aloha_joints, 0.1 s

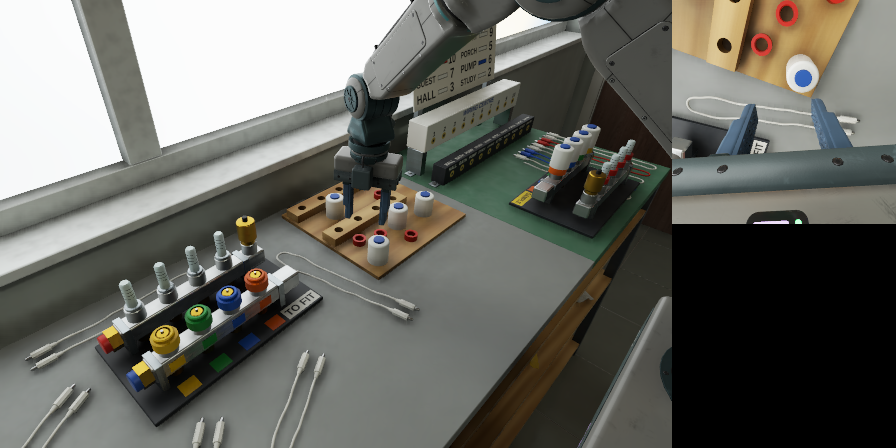R joints -16 44 -24 93 23 48 47, 616 -7 123, 0 0 -100, -91 -42 0, 54. Torso joints 555. Base. Camera 189 502 571, 57 -58 -58, -71 -70 0
[-0.279, 0.766, -0.425, 1.627, 0.401, 0.833, 0.825, 0.49, 0.555, 0.000, 0.000, 0.000]

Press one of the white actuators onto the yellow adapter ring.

[-0.199, 0.777, -0.347, 1.688, 0.367, 0.737, 0.573, 0.49, 0.555, 0.000, 0.000, 0.000]
